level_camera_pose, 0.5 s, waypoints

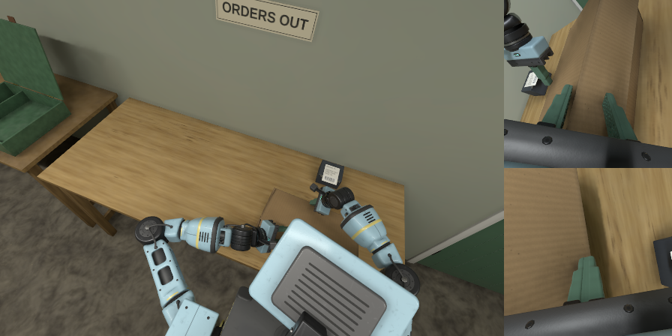R 336 954 543, -22 89 40, 35 -31 89, 0. L 188 904 367, 84 48 26, -23 75 -62, 43. Base. Camera 1071, 5 79 61, 100 -6 0
R584739386478589540535469589000 L547726342584548526477575438043 B500500500

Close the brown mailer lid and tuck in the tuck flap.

R584740386478589539535469589000 L548725344584548527477575438042
